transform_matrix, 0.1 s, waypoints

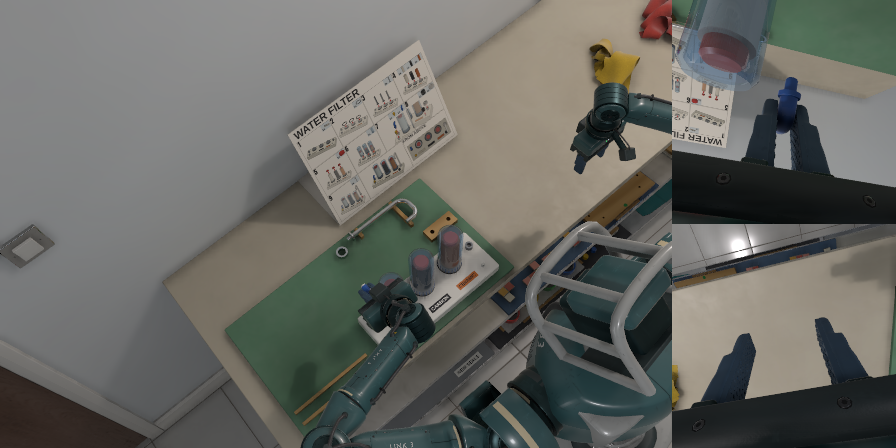R 361 -360 1063, 0 0 -100, 0 100 0, 54. L 457 209 1035, 76 0 -65, -1 100 0, 13. Base. Camera -45 462 2393, 44 -20 -88, -62 -78 -13
right matrix: -1.000 -0.002 0.005 0.361 -0.002 1.000 -0.001 -0.360 -0.005 -0.001 -1.000 1.063; gripper: 0.054
left matrix: -0.647 -0.007 0.762 0.457 -0.005 1.000 0.004 0.209 -0.762 -0.001 -0.647 1.035; gripper: 0.013
base: 0.000 0.000 0.000

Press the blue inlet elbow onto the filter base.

right matrix: -1.000 0.003 0.010 0.361 0.003 1.000 0.001 -0.359 -0.010 0.001 -1.000 1.062
left matrix: -0.661 -0.014 0.751 0.453 -0.008 1.000 0.012 0.219 -0.751 0.002 -0.661 0.980; gripper: 0.000
